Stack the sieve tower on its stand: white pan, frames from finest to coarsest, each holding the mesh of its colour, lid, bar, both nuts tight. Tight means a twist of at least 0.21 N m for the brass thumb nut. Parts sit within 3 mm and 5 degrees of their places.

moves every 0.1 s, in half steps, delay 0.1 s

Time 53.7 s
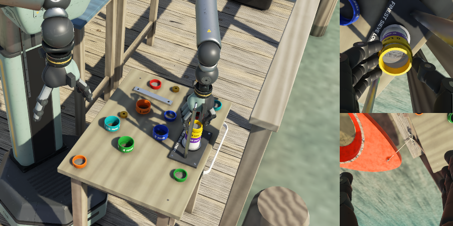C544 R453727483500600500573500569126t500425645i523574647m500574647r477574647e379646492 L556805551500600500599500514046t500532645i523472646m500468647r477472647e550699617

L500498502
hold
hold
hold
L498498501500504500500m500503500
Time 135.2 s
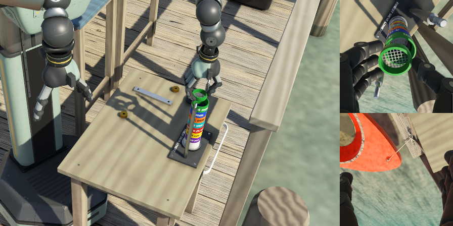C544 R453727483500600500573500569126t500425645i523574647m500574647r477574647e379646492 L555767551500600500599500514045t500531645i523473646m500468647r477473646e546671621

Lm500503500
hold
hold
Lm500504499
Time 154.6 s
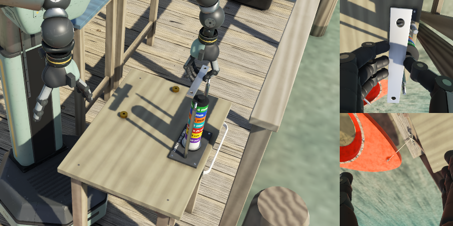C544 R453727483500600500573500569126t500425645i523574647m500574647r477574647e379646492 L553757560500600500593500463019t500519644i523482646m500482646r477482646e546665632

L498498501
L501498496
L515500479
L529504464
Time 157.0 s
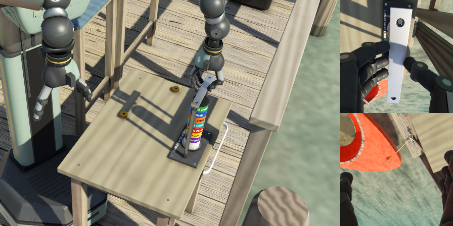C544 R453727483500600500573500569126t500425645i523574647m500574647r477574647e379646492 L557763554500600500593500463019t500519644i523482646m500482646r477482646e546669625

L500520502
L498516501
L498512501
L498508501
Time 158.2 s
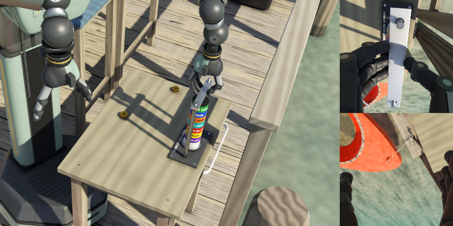C544 R453727483500600500573500569126t500425645i523574647m500574647r477574647e379646492 L557767554500600501592500462019t500520644i523482646m500483646r477483645e547671624

L498502500505500497500
hold
L498498501
L498498501500500500500
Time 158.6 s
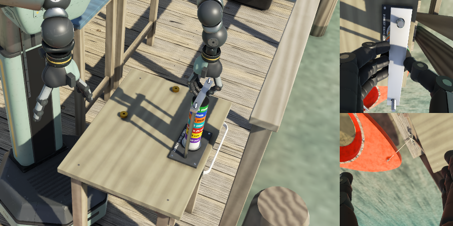C544 R453727483500600500573500569126t500425645i523574647m500574647r477574647e379646492 L557768554502600504592500462019t500520644i523483646m500483646r477483646e546671621

hold
hold
Lt500491498i500501500m500504500r500501501
Lt500505504i500480505m500489504r500485506
Lt500531507i500451502m500469505r500447501
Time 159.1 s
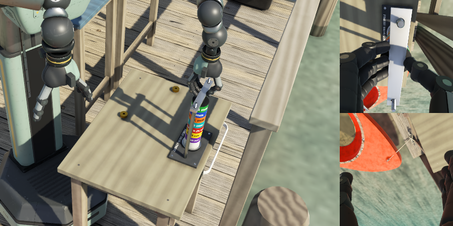C544 R453727483500600500573500569126t500425645i523574647m500574647r477574647e379646492 L557768554502600504592500462019t500520644i523483646m500483646r477483646e546671621

Lt500549502i500429488m500451500r500424486
L497500503t500547497i500442483m500460497
Lt500533494i500463481m500473495r500465482
Lt500517495i500484489m500487497r500486489
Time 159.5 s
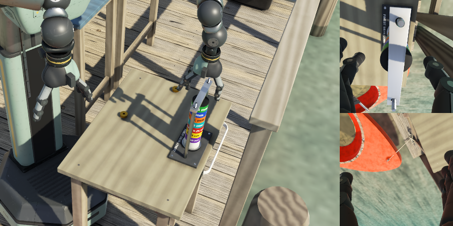C544 R453727483500600500573500569126t500425645i523574647m500574647r477574647e379646492 L557768554502600504592500462101t500558650i523416642m500439650r477413641e546671621

Lt500506498i500491493r500494495
Lt500504498r500496496
L500488502t500499499i500497498m500503500
L500472502t500496499m500507500r500496497
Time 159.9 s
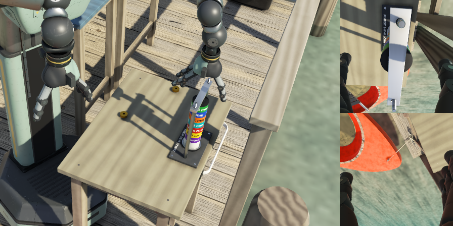C544 R453727483500600500573500569126t500425645i523574647m500574647r477574647e379646492 L557768554502600504592500462126t500573646i523399630m500426647r477401632e546671621

L500470510500496500500t500492499m500510499
L500486527498488500500t500490499m500510499
L503510548498478500500t500490500m500510500
L507528565498470501500t500492500m500510500e515516557
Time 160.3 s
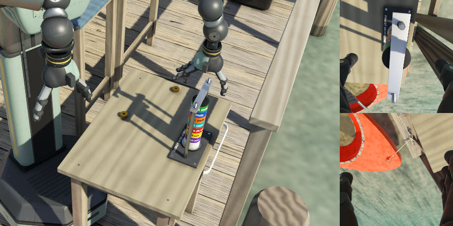C544 R453727483500600500573500569126t500425645i523574647m500574647r477574647e379646492 L557764556502600504594500465110t500566645i523397629m500438647r477398630e546669624

L506540571498468501500t500493500m500511500
L499548574496466499500t500494500m500511500
L493554574498464500500t500493500m500511500
L488554575498464500500t500493500m500511500
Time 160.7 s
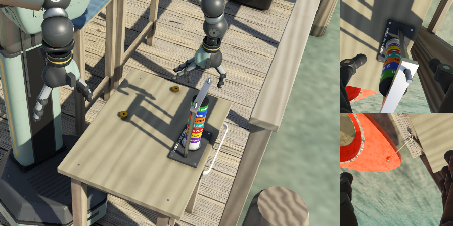C544 R453727483500600500573500569126t500425645i523574647m500574647r477574647e379646492 L559772571501600502599499489089t500557645i523398629m500450647r477397629e550674639

L483558574498464500500t500492500m500512500
L478560575498466501500t500491500m500505500
L476562575498466501500t500491500m500505500
L474562574500464500500t500491500m500504500
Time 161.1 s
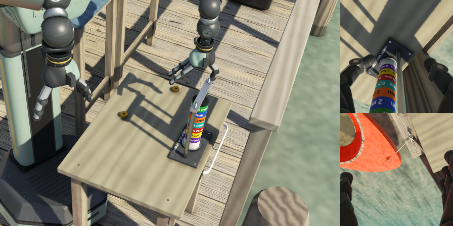C544 R453727483500600500573500569126t500425645i523574647m500574647r477574647e379646492 L556785587500600500599500516069t500549645i523398629m500463647r477397629e551683655

L474562574500464500500t500491500
L473562572500466500500t500495500e488550561
L472564574500466500500t500497499m500507499r500501501e483556562
L474562574500464500500m500501500r500500499e479546563
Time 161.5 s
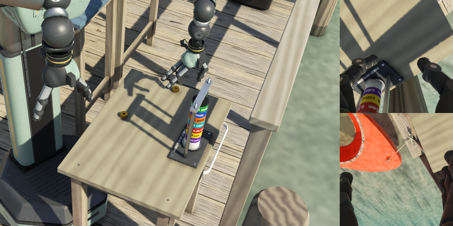C544 R453727483500600500573500569126t500425645i523574647m500574647r477574647e379646492 L552797601500600500592500539057t500540645i523398629m500466647r477397629e549693669

L473560572500466500500t500496500m500499500r500500499e475536556
L473560572500466500500r500499499
L477554564500470498500r500499500
L480544551500476498500
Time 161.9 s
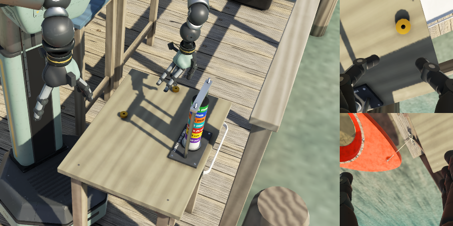C544 R453727483500600500573500569126t500425645i523574647m500574647r477574647e379646492 L546812617499600500578500562052t500537645i523398629m500468647r477398629e544702682

L487524530500486500500
L493508513500494500500
L498500501
hold
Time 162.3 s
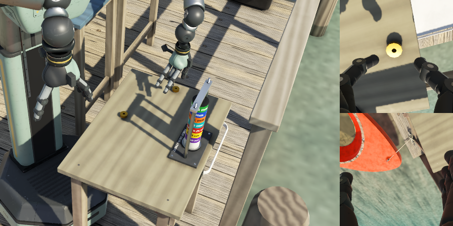C544 R453727483500600500573500569126t500425645i523574647m500574647r477574647e379646492 L543820627500600500567500574051t500535645i523398629m500467647r477397629e541704687

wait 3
L496496499
hold
hold
L498498500
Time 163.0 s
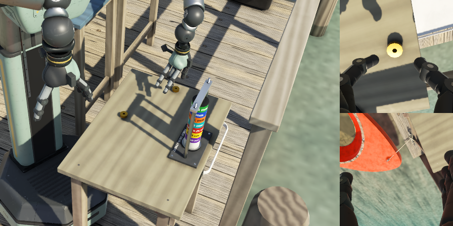C544 R453727483500600500573500569126t500425645i523574647m500574647r477574647e379646492 L543820627500600500567500574051t500535645i523398629m500467647r477397629e541704687

hold
L498502500t500498500m500502500
L496522499t500494500m500505500
L496542499t500491500m500508500
L498542500t500489500m500510500
L498532500t500497499m500503499
